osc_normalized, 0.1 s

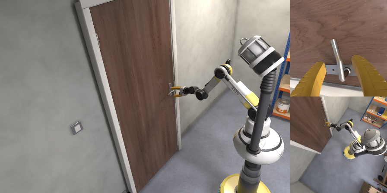R 865 -118 1031, 92 1 -40, 40 0 92, 61. Camera -260 1314 2232, 61 -57 -56, -73 -67 -13

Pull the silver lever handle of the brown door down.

[0.083, 0.012, -0.035, 0.003, -0.024, 0.000, 0.63]
